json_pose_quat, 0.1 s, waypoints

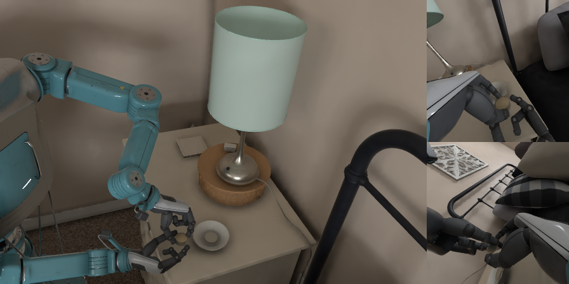R 594 110 865, 47 85 24, 88 -48 0, 25, tips 15 19 124, 15 75 125, 6 44 74. L 594 119 878, 29 -18 -94, -59 -80 -3, 16, tips 15 -25 124, 16 -68 124, 7 -44 63. Camera 871 -460 1702, -27 74 -61, 92 40 8
{"right": {"position": [0.594, 0.110, 0.865], "rotation": [0.403, -0.532, -0.314, -0.676], "gripper": 0.025, "thumb": [0.015, 0.019, 0.124], "index": [0.015, 0.075, 0.125], "middle": [0.006, 0.044, 0.074]}, "left": {"position": [0.594, 0.119, 0.878], "rotation": [0.040, 0.935, -0.310, 0.168], "gripper": 0.016, "thumb": [0.015, -0.025, 0.124], "index": [0.016, -0.068, 0.124], "middle": [0.007, -0.044, 0.063]}}

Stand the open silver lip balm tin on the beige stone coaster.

{"right": {"position": [0.594, 0.111, 0.864], "rotation": [0.402, -0.535, -0.313, -0.674], "gripper": 0.026, "thumb": [0.016, 0.019, 0.124], "middle": [0.006, 0.043, 0.074]}, "left": {"position": [0.595, 0.119, 0.878], "rotation": [0.041, 0.934, -0.312, 0.169], "gripper": 0.001, "thumb": [0.016, -0.039, 0.120], "index": [0.017, -0.056, 0.121], "middle": [0.007, -0.045, 0.063]}}
